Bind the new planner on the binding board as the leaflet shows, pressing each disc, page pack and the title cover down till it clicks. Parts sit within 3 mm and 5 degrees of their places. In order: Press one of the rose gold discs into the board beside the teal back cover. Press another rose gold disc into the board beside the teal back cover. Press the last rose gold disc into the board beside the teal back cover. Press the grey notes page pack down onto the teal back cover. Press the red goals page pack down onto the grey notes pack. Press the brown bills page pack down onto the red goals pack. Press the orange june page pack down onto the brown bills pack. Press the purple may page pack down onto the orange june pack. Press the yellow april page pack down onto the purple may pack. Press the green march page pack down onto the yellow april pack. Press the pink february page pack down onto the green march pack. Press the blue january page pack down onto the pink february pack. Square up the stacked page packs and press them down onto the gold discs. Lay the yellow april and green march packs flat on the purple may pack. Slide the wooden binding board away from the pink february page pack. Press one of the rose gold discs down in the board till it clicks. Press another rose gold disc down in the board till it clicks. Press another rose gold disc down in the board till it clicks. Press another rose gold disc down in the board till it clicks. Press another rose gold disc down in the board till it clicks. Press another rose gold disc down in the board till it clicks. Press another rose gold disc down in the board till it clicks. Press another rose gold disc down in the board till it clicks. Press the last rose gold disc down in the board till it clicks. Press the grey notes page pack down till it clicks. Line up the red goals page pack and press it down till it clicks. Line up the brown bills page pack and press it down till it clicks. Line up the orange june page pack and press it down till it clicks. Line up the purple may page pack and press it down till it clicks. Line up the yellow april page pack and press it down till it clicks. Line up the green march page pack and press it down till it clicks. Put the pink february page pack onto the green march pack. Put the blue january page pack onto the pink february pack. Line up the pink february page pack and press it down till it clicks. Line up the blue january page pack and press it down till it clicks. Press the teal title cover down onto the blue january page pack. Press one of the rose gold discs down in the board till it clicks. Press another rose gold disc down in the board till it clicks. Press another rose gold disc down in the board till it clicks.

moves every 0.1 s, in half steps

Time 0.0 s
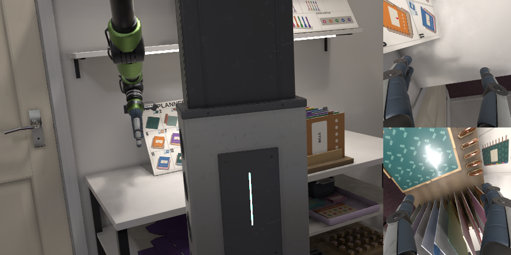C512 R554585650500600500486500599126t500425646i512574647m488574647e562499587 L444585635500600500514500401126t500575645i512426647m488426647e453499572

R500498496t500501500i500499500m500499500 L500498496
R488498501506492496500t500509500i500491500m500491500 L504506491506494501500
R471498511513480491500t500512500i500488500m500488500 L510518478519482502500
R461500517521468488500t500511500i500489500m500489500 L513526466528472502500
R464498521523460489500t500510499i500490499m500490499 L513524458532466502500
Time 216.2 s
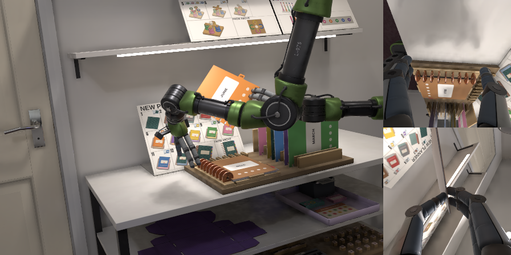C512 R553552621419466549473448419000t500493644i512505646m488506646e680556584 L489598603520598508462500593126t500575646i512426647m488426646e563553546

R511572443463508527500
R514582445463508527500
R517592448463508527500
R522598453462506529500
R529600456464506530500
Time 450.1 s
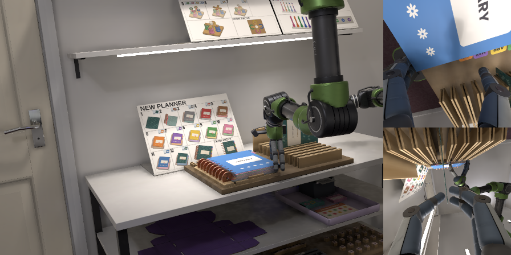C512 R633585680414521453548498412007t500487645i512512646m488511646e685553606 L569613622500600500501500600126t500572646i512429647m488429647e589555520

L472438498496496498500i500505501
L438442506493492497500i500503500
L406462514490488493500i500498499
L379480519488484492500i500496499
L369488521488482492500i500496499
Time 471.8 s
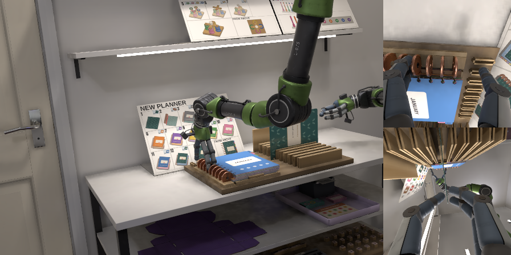C512 R633585680414521453548498412007t500487645i512512646m488511646e685553606 L504612634500600499463501593126t500572645i512429647m488429647e569553554

L514498504
L512500503
L512498503
L512498503
hold
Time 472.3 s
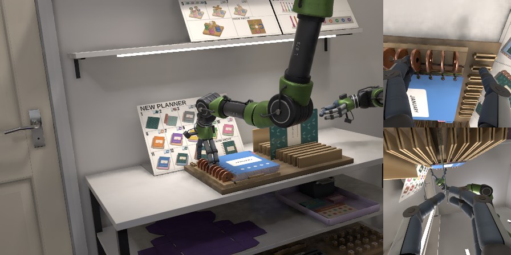C512 R633585679414521453548498412007t500487645i512512646m488511646e685553606 L506611634500600499463501593126t500572645i512428647m488429647e570553553

hold
L499498497
L495496496
hold
hold
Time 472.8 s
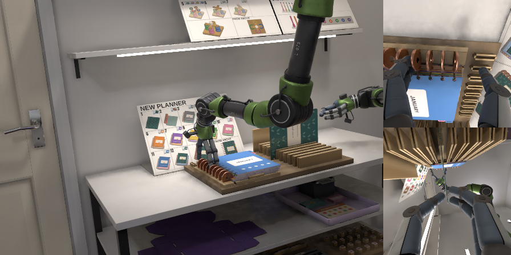C512 R633585680414521453548498412007t500487645i512512646m488511646e685553606 L506611634500600499463501593126t500572645i512428647m488429647e570553553

hold
L501500498
L503504499
L506504501
L508502502
L508500502
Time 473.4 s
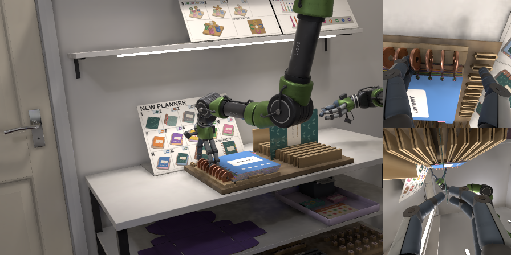C512 R633585679414521453548498412007t500487645i512512646m488511646e685553606 L507612635500600499463501593126t500572645i512428647m488428647e570553553

L508500502
hold
hold
L499498497
L495496496
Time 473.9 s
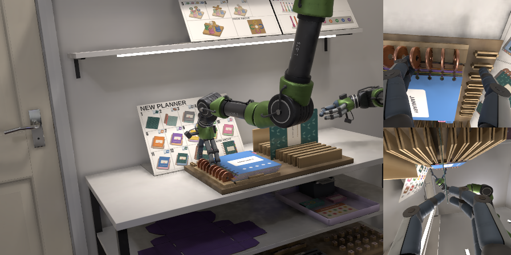C512 R633585679414521453548498412007t500487645i512512646m488511646e685553606 L507612635500600499463501593126t500572645i512428647m488428647e570553553

hold
L496496498502498501500
L498498499
hold
hold
L501488498
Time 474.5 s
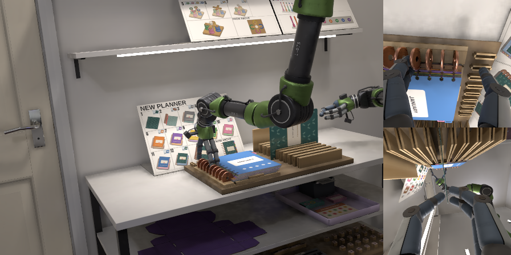C512 R633585679414521453548499412007t500487645i512512646m488511646e685553606 L506611635500600500462500593126t500572645i512428646m488429647e570553553

L502478496
L506466496500502500500
L518462490497506503500
L553468480492516507500
L591476465485526513500
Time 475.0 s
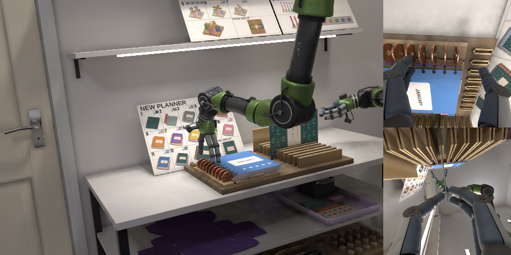C512 R633585680414521453548498412007t500487645i512512646m488511646e685553606 L509605634498600498465501594126t500572645i512428646m488429647e572554552

L622486455481534518500
L633488449478536519500
L636488448478538519500
L634490447476538518500
L633490449476538518500
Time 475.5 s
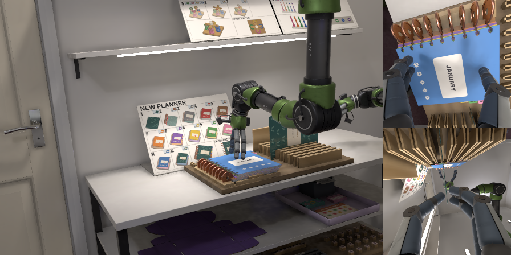C512 R633585679414521453548499412007t500487645i512512646m488511646e685553606 L536602623482597486490512599126t500572645i512428647m488429647e585556536

L633492449478538519500
L632496453478536519500
L624504460482532516500
L592520476486522511500
L558534489
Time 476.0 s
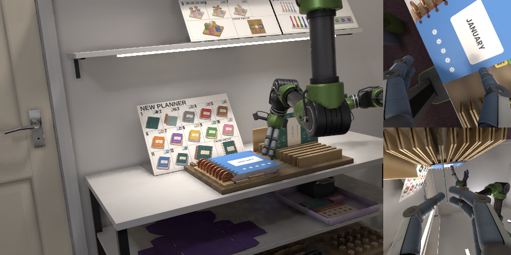C512 R633585679414521453548499412007t500487645i512512646m488511646e685553606 L562602614465591479512527595126t500572645i512428647m488429647e586555523

L523540497
L507536499
L497522497
L492510494
hold
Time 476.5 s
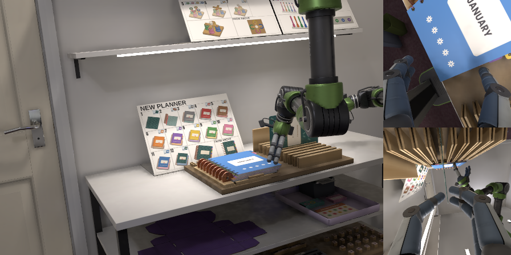C512 R633585680414521453548498412007t500487645i512512646m488511646e685553606 L565609613464591478513528595126t500572645i512428647m488429647e586555523

hold
hold
hold
L496500498
L493498497
L490498493
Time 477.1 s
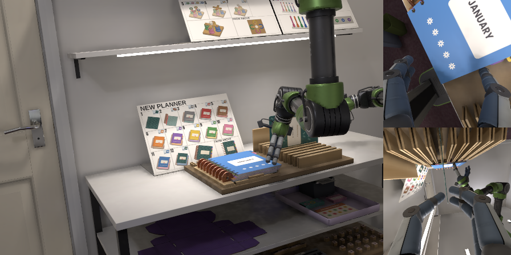C512 R633585680414521453548498412007t500487645i512512646m488511646e685553606 L564609613464591478513528595126t500573645i512428647m488429647e586555522

L490498493
L490500493
L492500494500500500500
L492500494t500498501
L492500494
